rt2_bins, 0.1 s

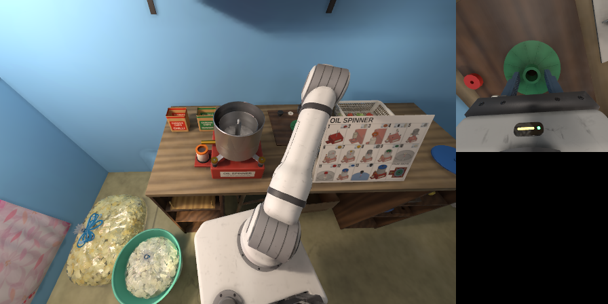R 565 -449 41, -8 -13 -99, -85 53 0, 52. Base. Camera -4 132 689, 59 -15 -80, -24 -97 0

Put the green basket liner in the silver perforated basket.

0 128 128 128 128 128 128 181 128 128 128
